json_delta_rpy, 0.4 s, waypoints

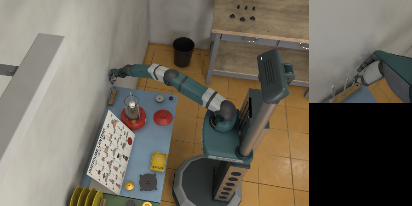R 798 -335 168, 35 24 -91, 56 -83 0, 6, tips 15 32 125, 15 62 126, 6 44 74. Base. Camera 280 920 1763, 10 -57 -81, -99 -16 0

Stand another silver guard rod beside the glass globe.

{"arm": {"position": {"x": -0.3, "y": -0.2, "z": -0.3}, "rotation": {"roll": 0.1, "pitch": -0.1, "yaw": 0.1}, "grip": 0.00, "thumb": {"thumb_x": 0.0, "thumb_y": 6.0, "thumb_z": 0.0}, "index": {"index_x": 1.0, "index_y": -7.0, "index_z": 0.0}, "middle": {"middle_x": -0.1, "middle_y": 0.0, "middle_z": 0.1}}, "base": {"forward": -0.1, "left": 0.0, "turn_left": 0.0}}
